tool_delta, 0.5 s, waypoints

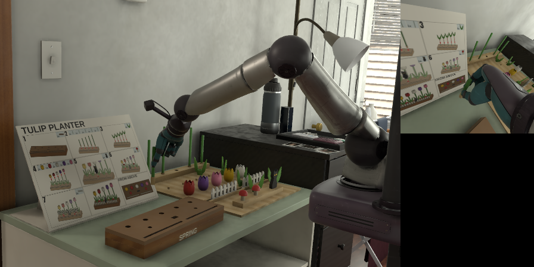R -124 348 1423, -36 93 -1, -8 -2 100, 0, tips 15 37 124, 16 56 125, 7 45 62, -10 43 56, -22 41 51. Base. Camera 495, 1 17 98, 100 -5 0

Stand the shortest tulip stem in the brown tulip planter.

R537292514500500499500t501512496i502488495m500500500r500500500l501500500 B500500500
